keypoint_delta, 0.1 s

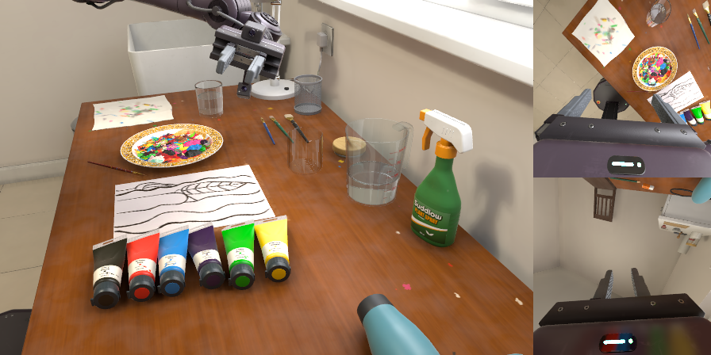R -50 191 665, -14 1 -99, 94 32 -13, 32. L -409 112 1173, 0 100 0, 87 0 -50, 110. Camera 508, -2 49 87, 100 3 0

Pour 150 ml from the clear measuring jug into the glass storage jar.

R497525509548457494547460507 L500500500500500500500501499
